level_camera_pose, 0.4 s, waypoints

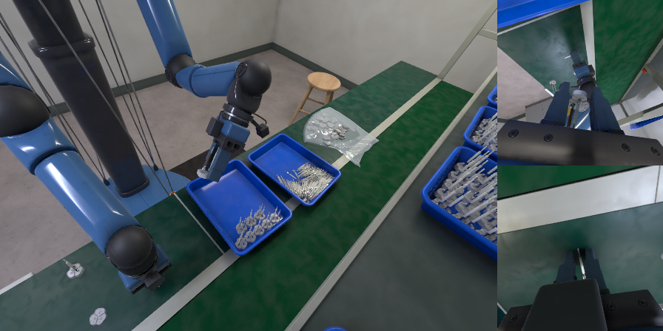R -178 666 172, 0 100 1, -74 0 -67, 18. L -44 411 336, -35 76 -55, 37 -43 -83, 32. Camera 678, 7 75 66, 100 -10 0
R455667293500600501426500433018 L489603334465576445537457417032

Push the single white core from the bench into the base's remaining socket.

R455667293500600500426500433007 L489603334465576445537457417025
